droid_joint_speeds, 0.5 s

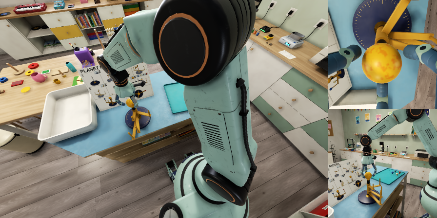R joints -28 21 98 -5 54 -115, 429 232 204, 0 0 -100, -83 56 0, 64, tips 0 -40 147, 35 20 146, -34 20 147. Torso joints 271. Base. Camera 36 185 705, 48 -19 -86, -36 -93 0

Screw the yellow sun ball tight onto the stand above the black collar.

[0.00, 0.00, 0.00, 0.00, 0.00, -1.59, 0.55, 0.000, 0.000, 0.000, 0.000, 0.000, 0.000, 0.000, 0.000, 0.000, 0.000, 0.000, 0.000, 0.000]
